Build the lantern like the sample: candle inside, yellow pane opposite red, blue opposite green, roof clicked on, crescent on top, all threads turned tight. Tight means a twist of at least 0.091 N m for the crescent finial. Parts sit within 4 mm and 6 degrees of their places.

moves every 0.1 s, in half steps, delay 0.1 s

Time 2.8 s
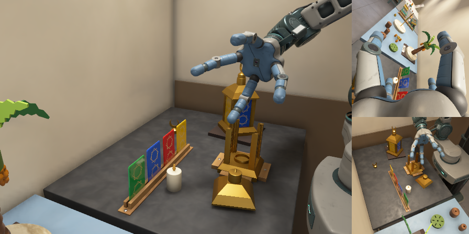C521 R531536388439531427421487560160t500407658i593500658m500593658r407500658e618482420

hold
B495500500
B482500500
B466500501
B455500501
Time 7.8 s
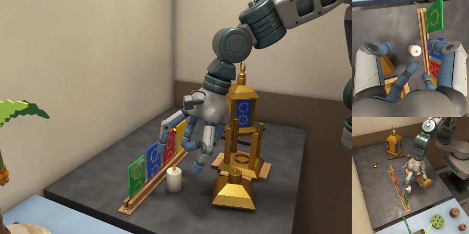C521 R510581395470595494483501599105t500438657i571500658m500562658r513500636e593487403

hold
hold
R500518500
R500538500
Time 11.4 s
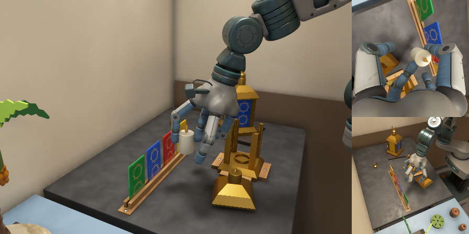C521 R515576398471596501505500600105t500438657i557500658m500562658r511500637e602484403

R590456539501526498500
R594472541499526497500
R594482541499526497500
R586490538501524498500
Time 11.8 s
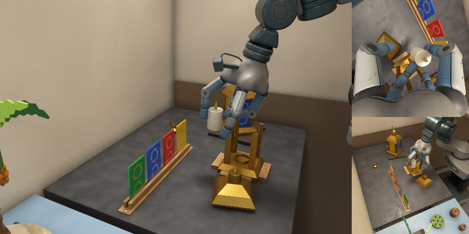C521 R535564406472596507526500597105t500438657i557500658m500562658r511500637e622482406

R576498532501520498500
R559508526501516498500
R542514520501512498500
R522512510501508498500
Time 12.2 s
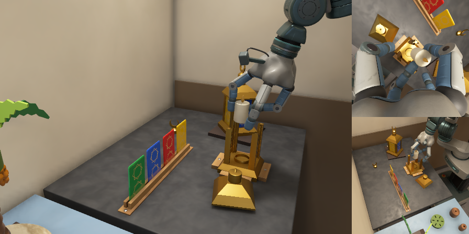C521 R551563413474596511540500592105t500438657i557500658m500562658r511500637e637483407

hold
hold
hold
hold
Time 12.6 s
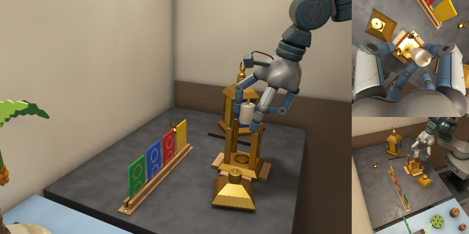C521 R553565414475596512543500590105t500438657i557500658m500562658r511500637e639483407

R500504500498500499500
R500510500496500500500
R500512500
R500514500497500501500
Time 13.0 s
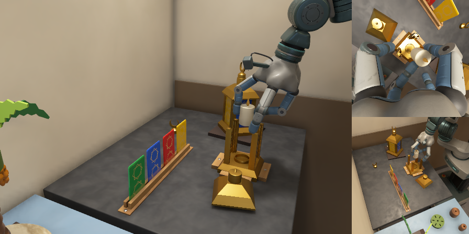C521 R553566414475596511543501590105t500438657i557500658m500562658r511500637e639483407

R500524500
R500536500
R500546500
R501550498
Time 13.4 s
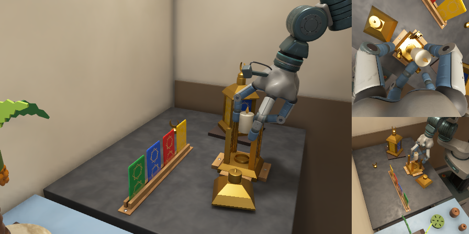C521 R553572414475596510543502590105t500438657i557500658m500562658r511500637e637483407

R501554498
R500554500
R500548500
R502542501
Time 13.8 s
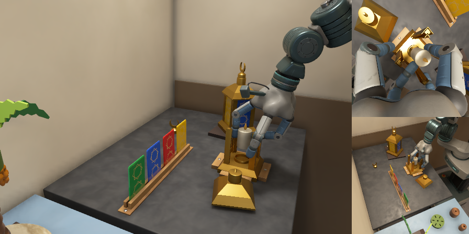C521 R553582414475596510543502590105t500438657i557500658m500562658r511500637e631482407

R502536501
R500530500e482504502
R500522500e489506502
R503514499e493506502
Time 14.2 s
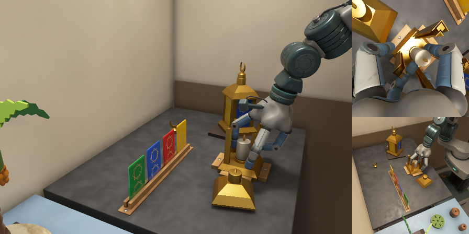C521 R553591414475596510543502590105t500438657i557500658m500562658r511500637e626482407

R498508499e497502501
Re498500499
hold
hold
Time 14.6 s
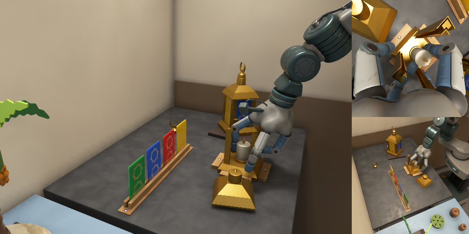C521 R553593414475596510543502590105t500438657i557500658m500562658r511500637e625483407

Ri518500499m500512500r503500497
Ri523500498m500516499r504500496
Ri523500497m500521497r504500496
Ri514500498m500518497r501500499
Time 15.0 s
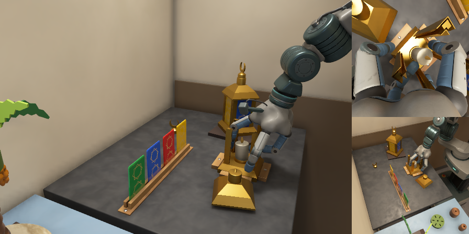C521 R553593414475596510543502590117t500438657i573500658m500574658r514500634e625483407

Ri499500501m500514497r499500501
Ri493500502m500511498r498500502
Ri492500502m500509498
Ri495500501m500508498
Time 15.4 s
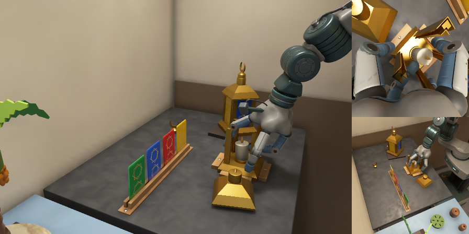C521 R553592414475596510543502590134t500438657i576500658m500591654r514500634e625483407

Ri497500500m500508498r498500501
Rm500507498r498500502
Rm500507498r498500502
Rm500507498
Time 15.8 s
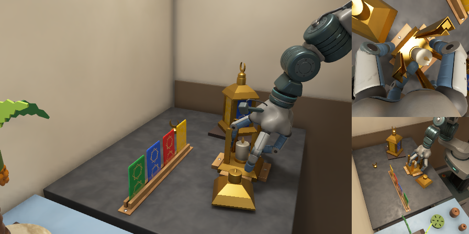C521 R553592414475596510543502590144t500438657i572500658m500601652r512500636e625483407

Rm500507497
R503494499m500507496r501500500
R505482498m500506497r502500499
R505464498
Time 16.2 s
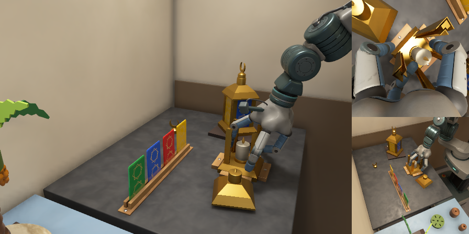C521 R554592414475596510543502590152t500438657i572500658m500609648r512500637e625483407

R503448499r501500499
R500432500
R499418502
R489414507500500500500
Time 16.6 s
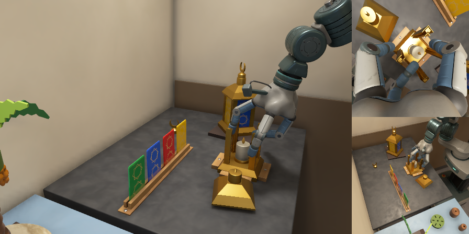C521 R554579414474596510543502590156t500438657i572500658m500612647r513500635e633483407

R469420514502500505500
R444446524505500508500
R421480535507500509500
R408506541507500511500
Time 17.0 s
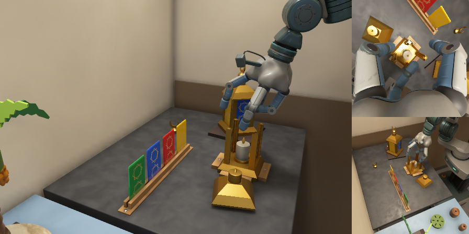C521 R548565417471595512543502590156t500438657i572500658m500613647r513500635e636483407

R403516543506500513500
R406516542508500514500
R406516540508500514500
R413518538509500512500e430518511
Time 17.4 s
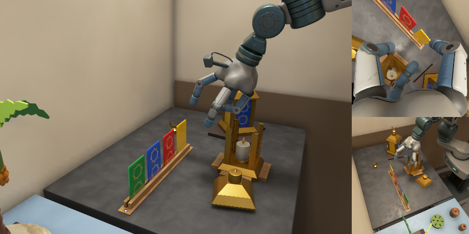C521 R526568427463592516543501590156t500438657i572500658m500612647r513500635e619483407

R423520536507500511500i501500500
R441524527505500510500
R455528518505500508500
R475524510504500506500
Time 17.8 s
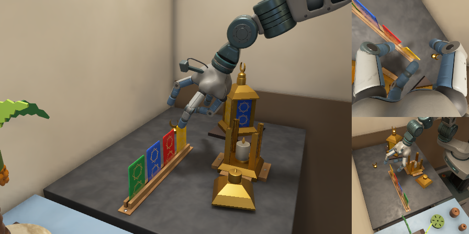C521 R511572433457588520543500590156t500438657i572500658m500612647r513500635e605487409

hold
R499502502
R500500500
hold
Rt500487500i488500500r495500506
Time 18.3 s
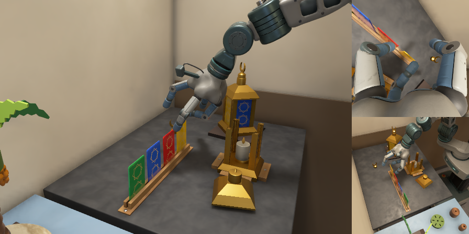C521 R509574434456587521543500590156t500438657i572500658m500612647r513500635e602488410

Rt500483502i477500501
Rt500473497i477500500
Rt500474494i480500499
Rt500476492i485500499
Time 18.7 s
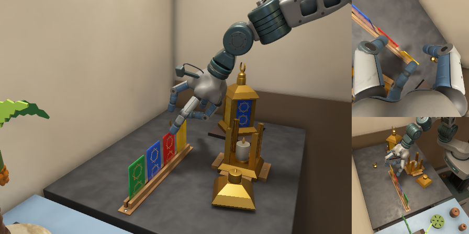C521 R509575434456587521543500590160t500414657i551500659m500612647r509500641e602488410

Rt500482493
Rt500486494
hold
hold
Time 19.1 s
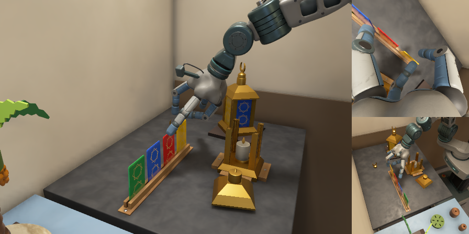C521 R509574434456587521543500590160t500389648i539500658m500612647r509500641e602488410

hold
R498518499499500502500
R498534499
R500542500
